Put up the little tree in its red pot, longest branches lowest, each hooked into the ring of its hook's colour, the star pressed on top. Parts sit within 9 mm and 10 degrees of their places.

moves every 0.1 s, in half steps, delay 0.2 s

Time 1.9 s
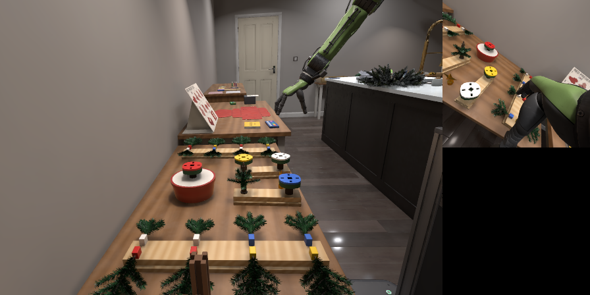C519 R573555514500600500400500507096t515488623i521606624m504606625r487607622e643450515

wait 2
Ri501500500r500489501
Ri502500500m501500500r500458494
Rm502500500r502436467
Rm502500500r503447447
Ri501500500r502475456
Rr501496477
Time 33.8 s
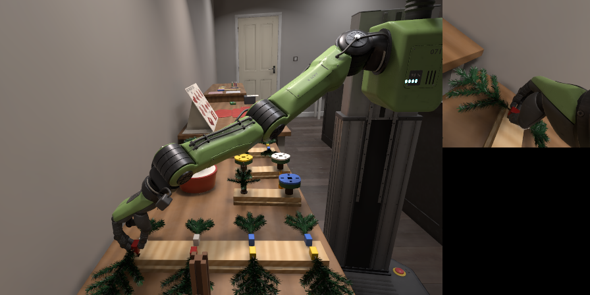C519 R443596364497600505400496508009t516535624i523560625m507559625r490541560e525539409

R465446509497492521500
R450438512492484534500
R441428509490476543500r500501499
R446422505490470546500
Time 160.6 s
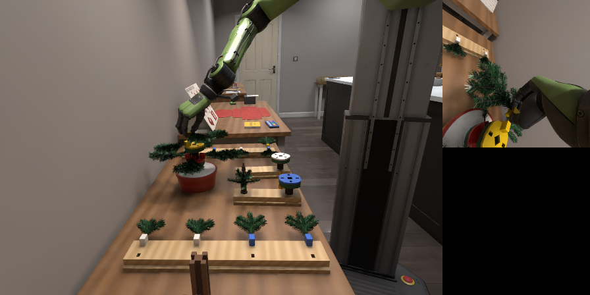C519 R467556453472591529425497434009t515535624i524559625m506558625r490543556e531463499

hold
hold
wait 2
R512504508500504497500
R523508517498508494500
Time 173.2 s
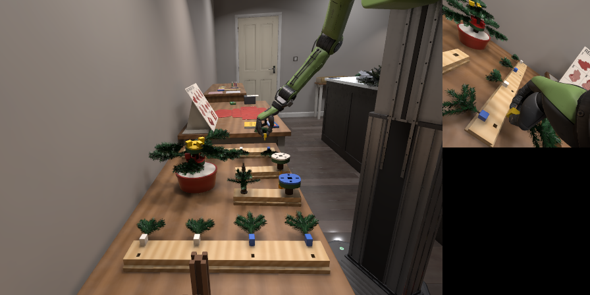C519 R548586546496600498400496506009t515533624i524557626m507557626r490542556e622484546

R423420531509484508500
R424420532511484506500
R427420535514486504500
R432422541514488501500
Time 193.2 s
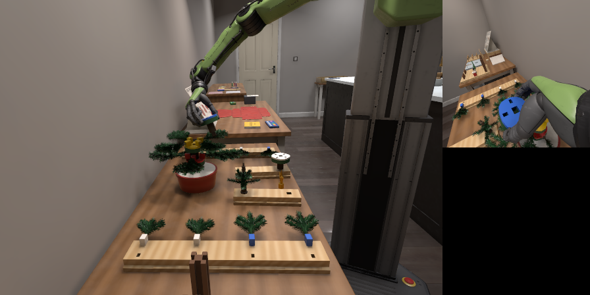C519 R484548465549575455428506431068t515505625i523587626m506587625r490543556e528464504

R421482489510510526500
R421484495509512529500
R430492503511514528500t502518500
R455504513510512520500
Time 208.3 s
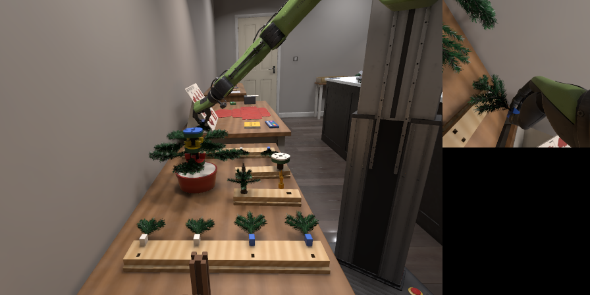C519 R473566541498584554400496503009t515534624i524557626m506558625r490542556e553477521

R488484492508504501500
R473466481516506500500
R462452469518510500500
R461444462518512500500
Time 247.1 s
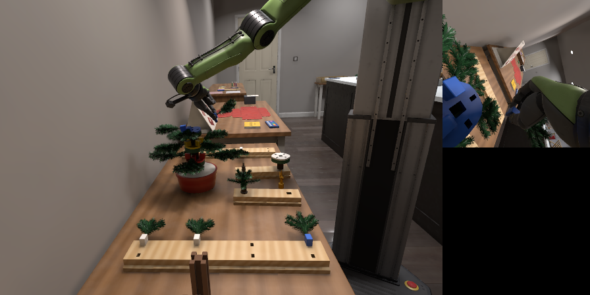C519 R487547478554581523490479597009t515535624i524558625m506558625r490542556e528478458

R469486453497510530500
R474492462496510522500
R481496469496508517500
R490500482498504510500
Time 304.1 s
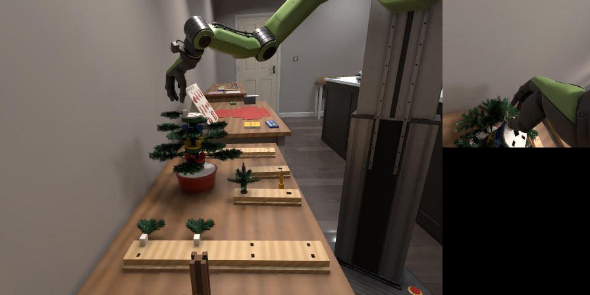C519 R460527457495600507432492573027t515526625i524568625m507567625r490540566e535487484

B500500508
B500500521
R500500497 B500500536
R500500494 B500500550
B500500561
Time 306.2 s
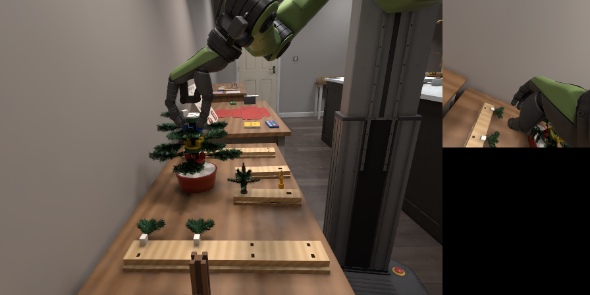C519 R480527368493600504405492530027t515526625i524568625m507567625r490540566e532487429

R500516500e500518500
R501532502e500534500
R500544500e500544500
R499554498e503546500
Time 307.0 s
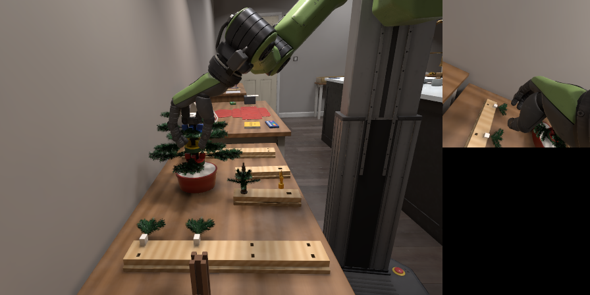C519 R480539368493600504405492530027t515526625i524568625m507567625r490540566e532498429

R500548500e500546500
R502548499e500546500
R502546499e500546500
R502544499e500546500
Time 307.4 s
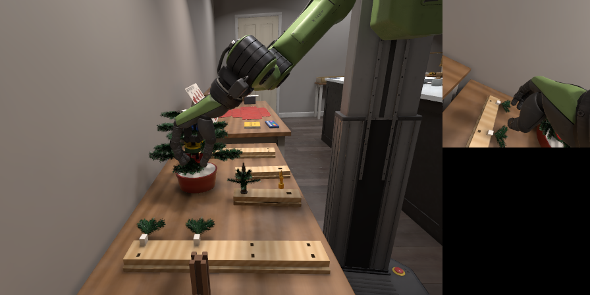C519 R480549368493600504405492530027t515526625i524568625m507567625r490540566e532508429

R500536500e499544498
R500524500e496532498
hold
hold
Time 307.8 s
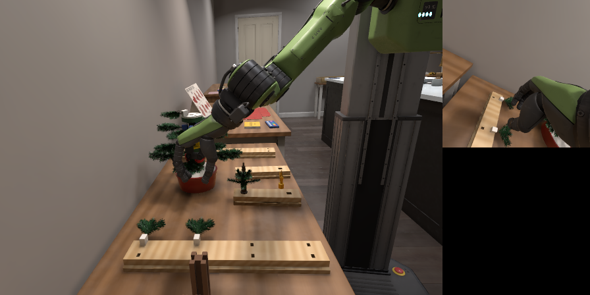C519 R480558368493600504405492530027t515526625i524568625m507567625r490540566e532518429

hold
hold
R500502500
R498506501
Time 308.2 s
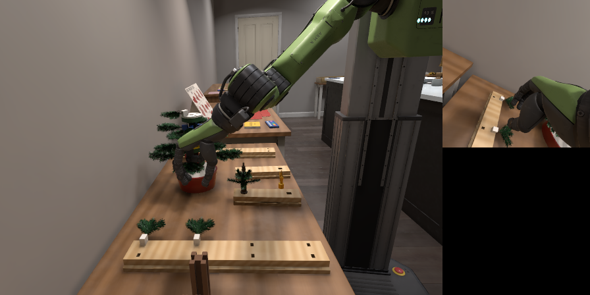C519 R480559368492600504405492530027t515526625i524568625m507567625r490540566e532520429

R495524504497496503500
R491546511494492505500
R488566516490488506500
R487578522488484508500
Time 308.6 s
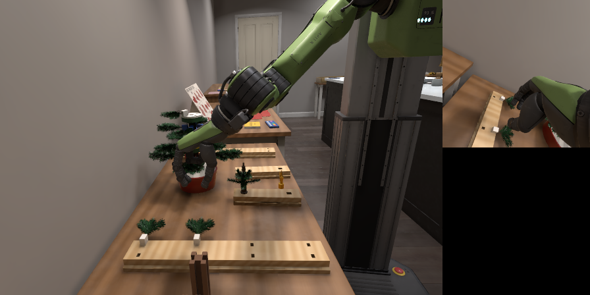C519 R480561368492600503405491529027t515526625i524568625m507567625r490540566e532520430

R491588529487482506500
R496588535487482503500
R502580536487482501500
R504566531489486499500
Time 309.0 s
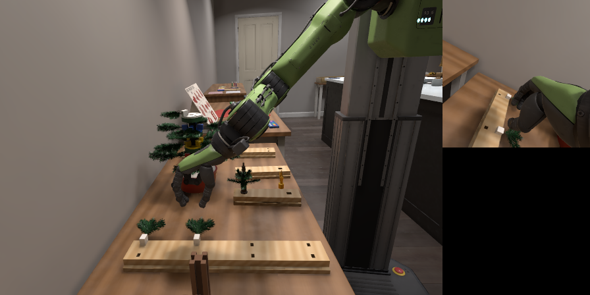C519 R477577372488599494402489519027t515526625i524568625m507567625r490540566e534523440

R503552521493490498500
R502538511497494497500
R503522503
hold
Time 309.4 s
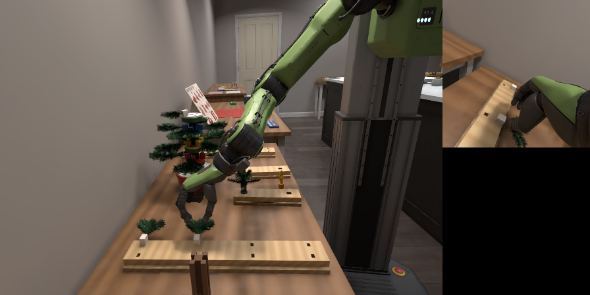C519 R477591378489598486401491510027t515526625i524568625m507567625r490540566e536524448

R500498500498500501500
R500498500
hold
R500500500500500500500
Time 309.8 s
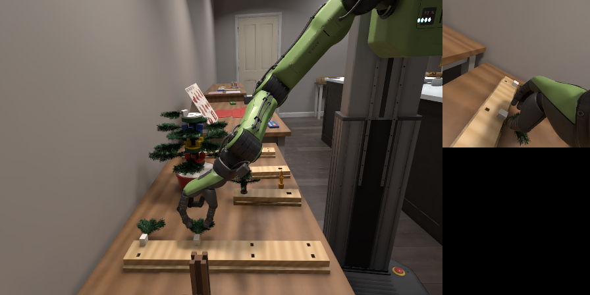C519 R478594379490598485401492509027t515526625i524568625m507567625r490540566e537525448

hold
hold
R498506489500500497500
R499514477499498496500
R499524474499498496500
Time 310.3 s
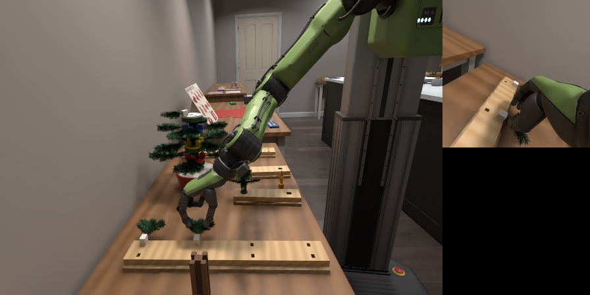C519 R478594379490598485401492508027t515526625i524568625m507567625r490540566e537525449

R498530480500498494500
R498528489499500496500
R499522496499500496500t500505500i500496500m500496500
Rt500506500i500495500
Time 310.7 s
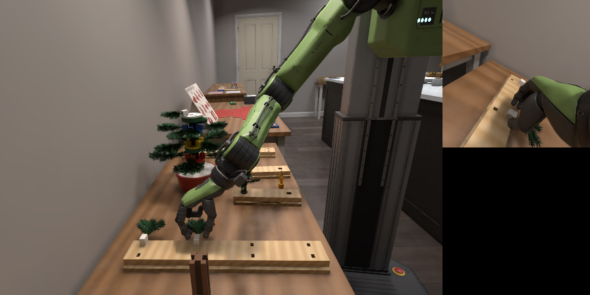C519 R477599374494599484400496507027t515526625i524568625m507567625r490540566e539527442

R500502500t500506500m500495500
Rt500505500i500495500m500495500
Rt500505500i500495500m500495500
Rt500505500i500495500m500495500
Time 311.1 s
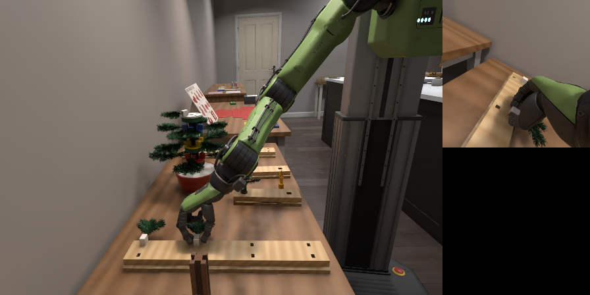C519 R477602373496599484400497507016t515532625i524563625m506563625r490540566e540528440

Rt500501500i500494500m499500500
Rt501508498i499497499m500497499r500500499
Rt501516494i498494497m499494496r500500497
Rt502522491i498492496m500490495
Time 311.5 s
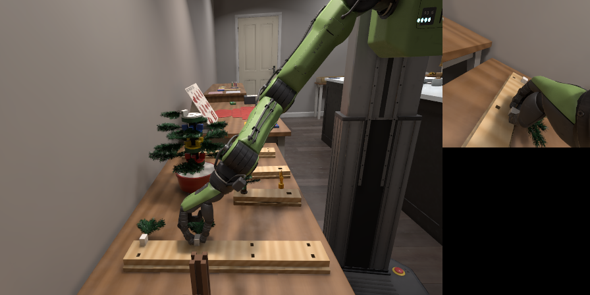C519 R477601373495599484400497507012t515533625i525559626m506560626r490540566e540528440

Rt502520492i498491496r500500497
R500490500501500502500i498489497r500500497
R500480500500500503500m499490496
R500472500500500503500t502519493r500500497
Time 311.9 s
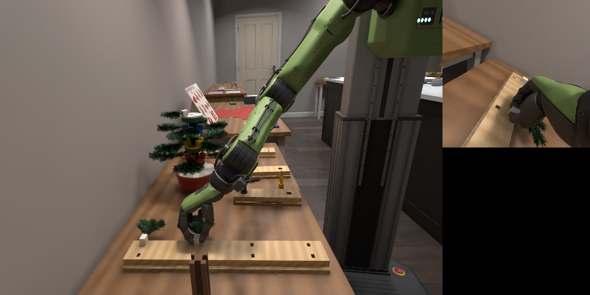C519 R477601373495599484400497507009t515536624i524560625m507560625r490541563e540528440

R503472500501500504500
R502470499501500504500i498490496r500501497
R497466500500500506500
R483458502498498510500
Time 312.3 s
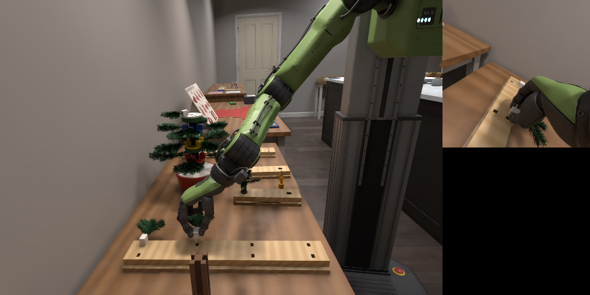C519 R477596373493599484400494507009t515536624i524559626m506559625r490541560e538527442

R466450506495494512500r500501498
R447438509493490517500
R433428508492486521500
R428418502490480522500
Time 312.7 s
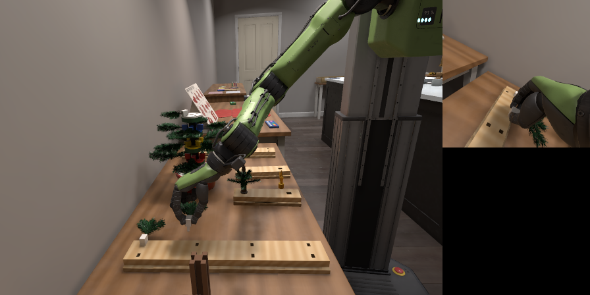C519 R472586374486597482401486505009t515536624i523559625m506559625r490542557e534523446

R428412497489474523500
R434402489489468523500
R443398481493464522500
R458394470493460519500
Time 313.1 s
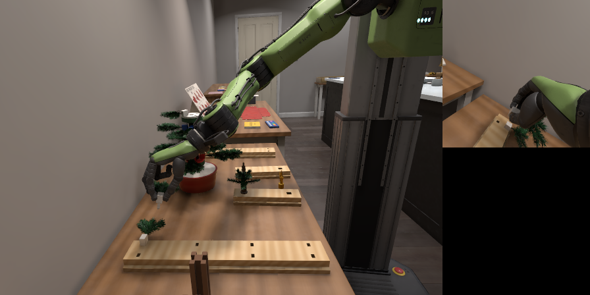C519 R457569374474592472405470491009t515536624i523559625m506559625r490542556e525511453

R470392460496456517500
R489392448498450513500
R507398441502446509500
R530410437507444505500
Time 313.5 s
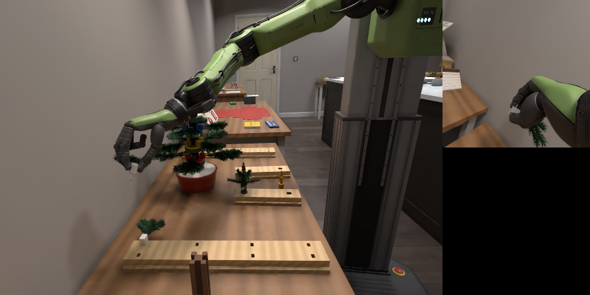C519 R448547367472587459417457465009t515536624i523559625m506559625r490542556e515491456

R545424436510444502500
R559440440513446497500
R566454448516452494500
R568466456517456493500
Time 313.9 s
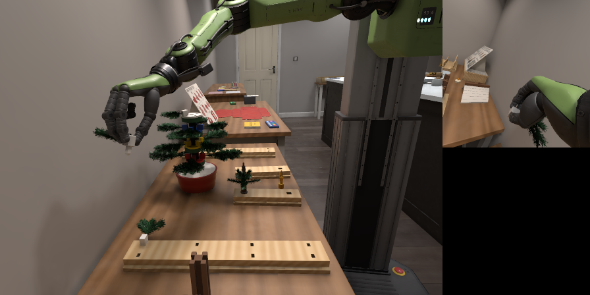C519 R456529354487589455439457433009t515536624i523559625m506559625r490542556e509468450

R566474463516460491500
R558482473515468492500
R549488480513476494500
R529494491509486495500
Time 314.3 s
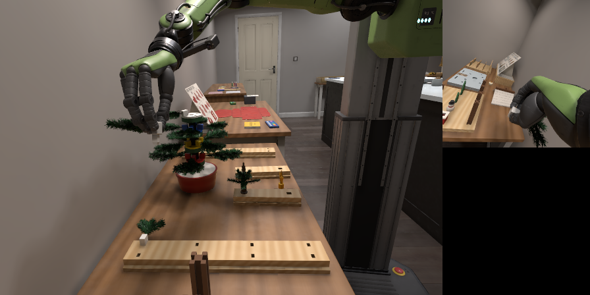C519 R470523345504594465461470413009t515536624i523559625m506559625r490542556e508452440

R511498498
hold
hold
hold
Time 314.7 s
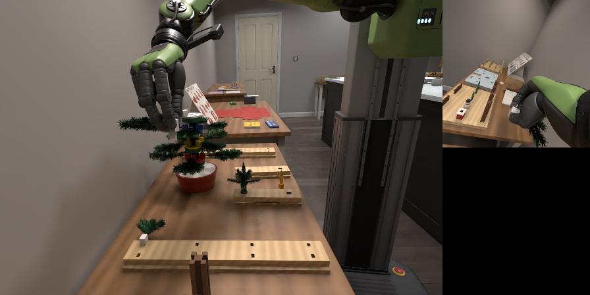C519 R476522343510595471468475409009t515536624i523559625m506559625r490542556e509448435

B500500494
B500500484
B500500471
R498498504 B500500460
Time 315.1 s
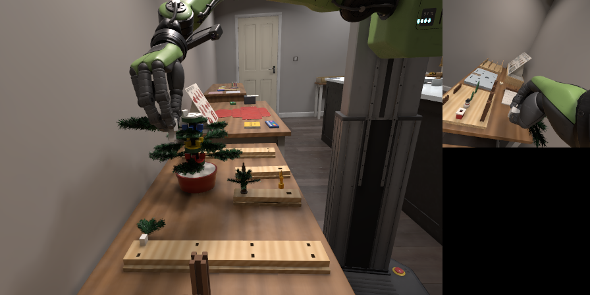C519 R475522345510595471467475409009t515536624i523559625m506559625r490542556e509448435

Rt501519493r500501499 B500500449
R498500504 B500500441
B500500433
B500500427
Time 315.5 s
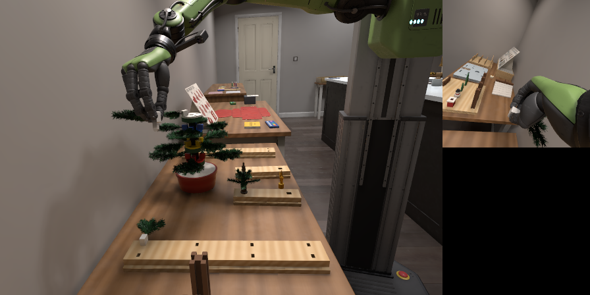C519 R462522366506595470456475414009t515536624i523559625m506559625r490543556e508448449

B500500422
R500498503 B500500420
B500500419
B500500419
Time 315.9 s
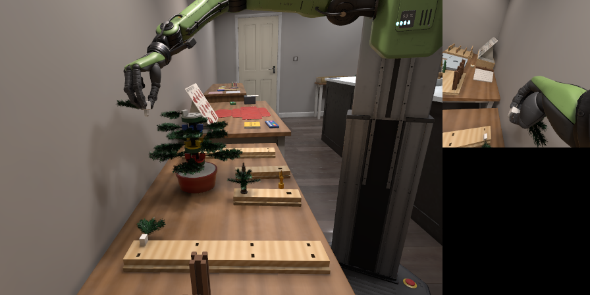C519 R448522406499595469438475425009t515536624i523559625m506559625r490543555e511448476

B500500422
B500500426
B500500433
B500500440
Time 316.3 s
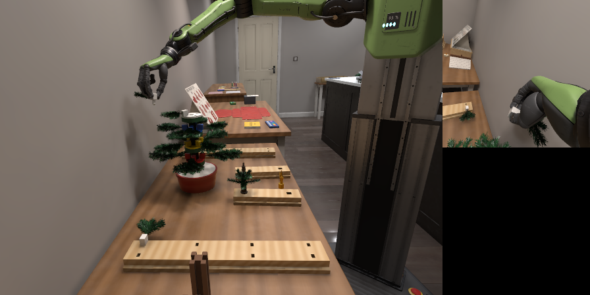C519 R443522451492595470423475442009t515536624i523559625m506559625r490543555e521448505

R502500496 B500500450
B500500460
B500500471
R500498497 B500500482
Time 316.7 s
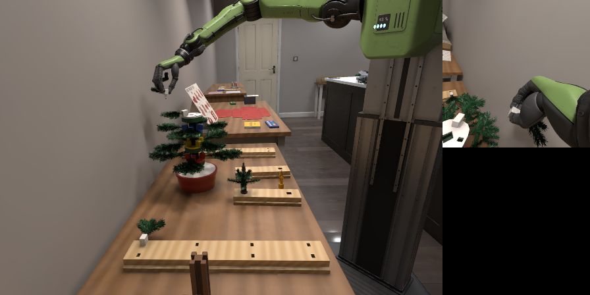C519 R446522484487595471414475455009t515536624i523559625m506559625r490543555e533448525

R500498494
hold
hold
hold
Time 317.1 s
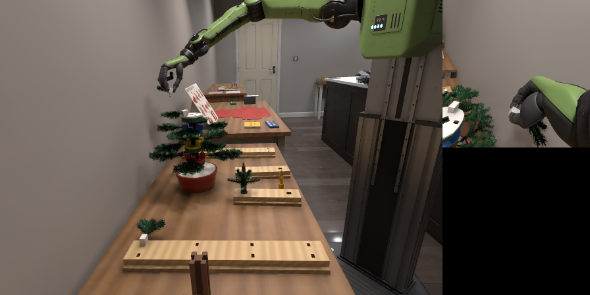C519 R448522492486595472412475459009t515536624i523559625m506559625r490543555e537448532

R501500502501500502500
hold
hold
hold
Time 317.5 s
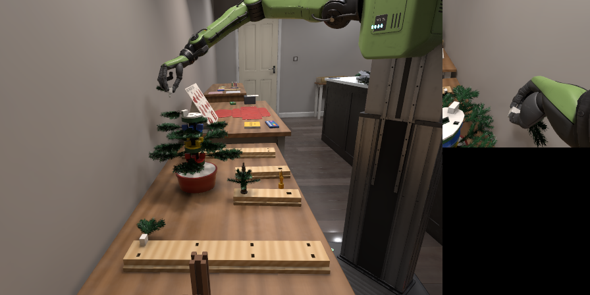C519 R448522491485595473412475459009t515536624i523559625m506559625r490543555e537448531

R500500500
R500508500e500508500
R500514500e500514500
R502512499e500516500
Re500506500
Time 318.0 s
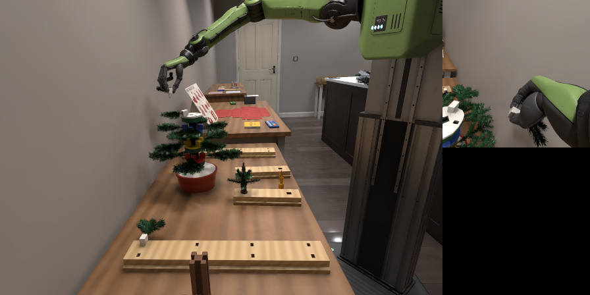C519 R448523491485595473412475459009t515536624i523559625m506559625r490543555e537448531

R502500499
hold
R500500500
hold
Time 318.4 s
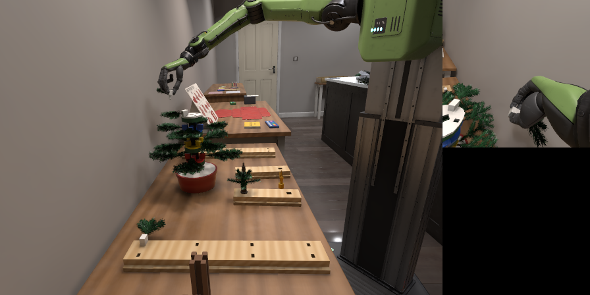C519 R448524491485595473412475459009t515536624i523559625m506559625r490543555e537450531

R503502492503496497500
R513504475506488492500
R524508458512480487500
R532514445515474484500
R536518441515474484500
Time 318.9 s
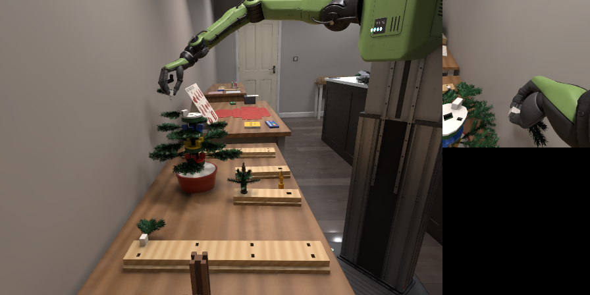C519 R449524490489596474413478455009t515536624i523559625m506559625r490543555e536448530

R536520444514478485500
R533518452511482488500
R529516464506488492500
R520510477503494495500
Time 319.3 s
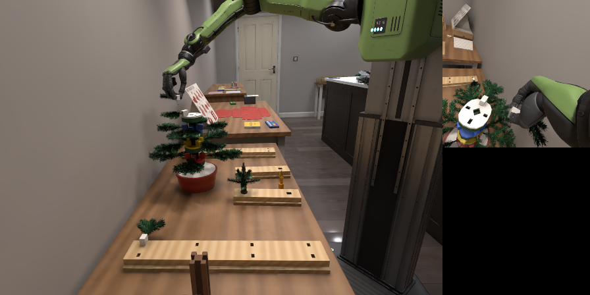C519 R457528478503599484421493439009t514536624i523559625m506559625r490543555e530442520

R509504489500498497500
hold
hold
hold
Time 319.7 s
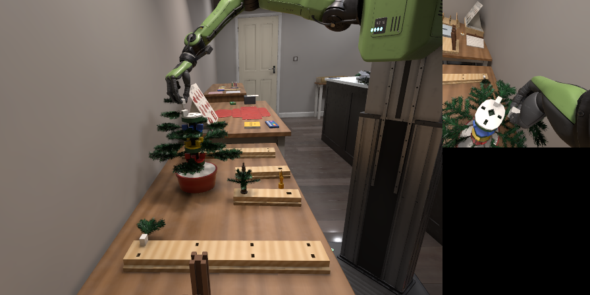C519 R461530473509599488424498435009t514536624i523559625m506559625r490543555e529440516

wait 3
R510504494497498503500
R519510486495498504500
R522514483498498504500
R516516488500500503500
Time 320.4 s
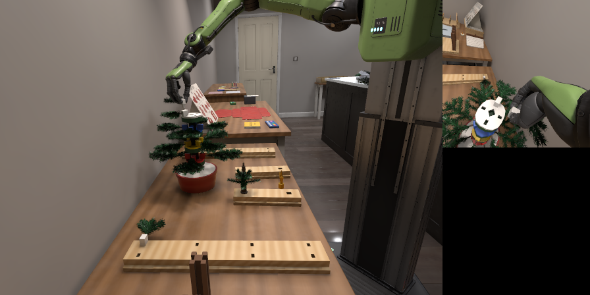C519 R462531473508599487424497434009t514536624i523559625m506559625r490543555e529440517

R509514492501502502500
R502512496501502502500
R500512497503502503500
R500514497505504503500
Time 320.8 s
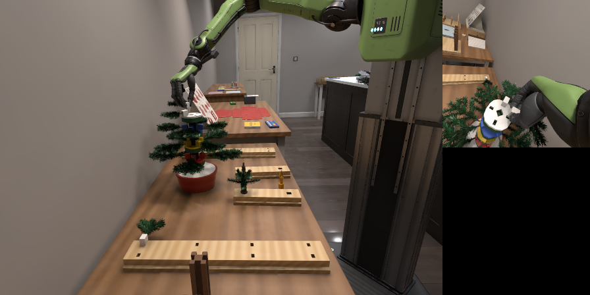C519 R465534470505599487424495435009t514536624i523559625m506559625r490543555e530441518

R503508497
hold
hold
hold
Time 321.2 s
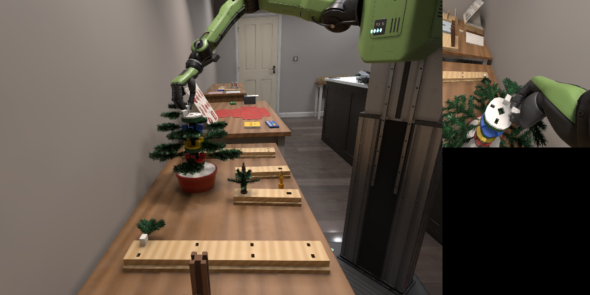C519 R465536470504599489423496436009t514536624i523559625m506559625r490543555e529442517

R500506500501502502500t502518494m499489495
R500512497504504502500
R502512496505502503500
R500510497504502502500
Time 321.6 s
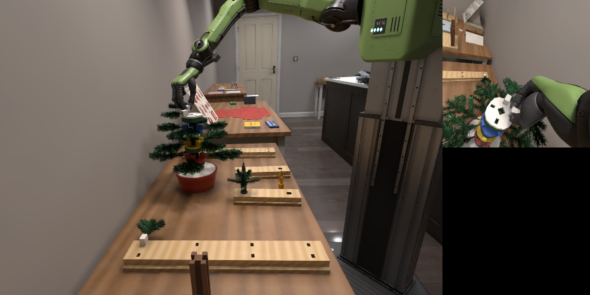C519 R465537470503599490423496437009t514535624i523559625m506559625r490543555e529441517

hold
Rt501514495i499493497m500493497
R500500500500500500500t500505499i500497499m500498499
Rt500499500i500501500m500501500
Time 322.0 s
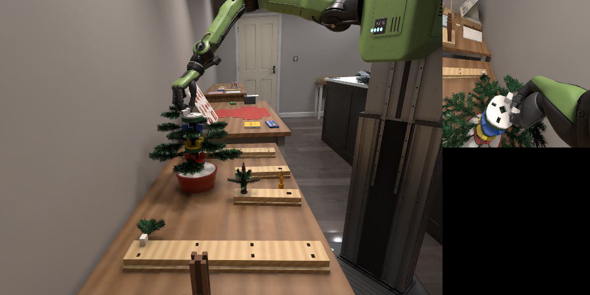C519 R465539469502600493422497438009t515535624i523559625m506559625r490543555e528441515

Rt500498500i500502500m500502500
Rt500497500i500504500m500503500
Rt500496500i500505500m500504500
Rt501494500i500506500m500506500r500498504
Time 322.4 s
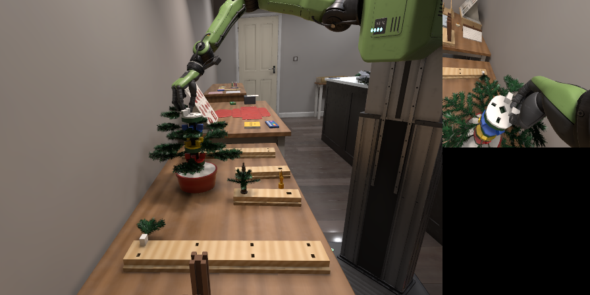C519 R465539470502600493422497438013t514533625i524560625m506560625r490543555e528441515

R502500499t501496500i500504500m500504500r500497506
Rr500498508
hold
R500498500r500500505
